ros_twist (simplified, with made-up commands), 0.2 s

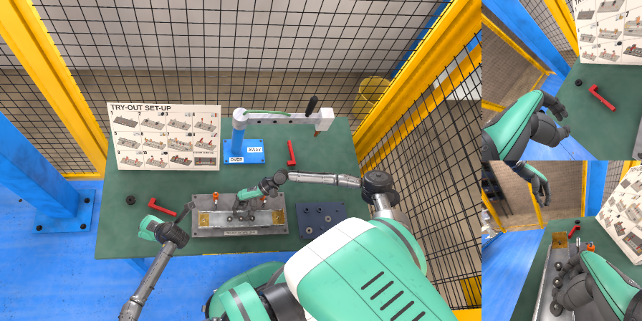R 359 23 65, -52 42 -74, 62 78 0, 14, tips 16 27 124, 16 67 125, 7 44 66, -10 42 59, -22 40 53. L 407 329 171, 0 0 -100, -81 -58 0, 14, tips 15 -33 124, 23 -61 125, 7 -61 125, -10 -41 66, -21 -39 59. Base. Camera 54 286 1336, 37 -26 -89, -43 -90 8

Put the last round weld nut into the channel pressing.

right_twist: {linear: {x: 0.000, y: 0.000, z: 0.000}, angular: {x: 0.00, y: 0.00, z: 0.00}}
right_gripper: {position: 0.015}
right_thumb: {thumb_x: -0.004, thumb_y: -0.006, thumb_z: -0.001}
right_index: {index_x: 0.000, index_y: 0.000, index_z: 0.000}
right_middle: {middle_x: 0.000, middle_y: 0.000, middle_z: 0.000}
right_ring: {ring_x: 0.000, ring_y: 0.000, ring_z: 0.000}
right_little: {little_x: 0.000, little_y: 0.000, little_z: 0.000}
left_twist: {linear: {x: 0.000, y: 0.000, z: 0.000}, angular: {x: 0.00, y: 0.00, z: 0.00}}
left_gripper: {position: 0.013}
left_thumb: {thumb_x: 0.000, thumb_y: 0.000, thumb_z: 0.000}
left_index: {index_x: 0.000, index_y: 0.000, index_z: 0.000}
left_middle: {middle_x: 0.000, middle_y: 0.000, middle_z: 0.000}
left_ring: {ring_x: 0.000, ring_y: 0.000, ring_z: 0.000}
left_little: {little_x: 0.000, little_y: 0.000, little_z: 0.000}
cmd_vel: {linear: {x: 0.000, y: 0.000}, angular: {z: 0.00}}
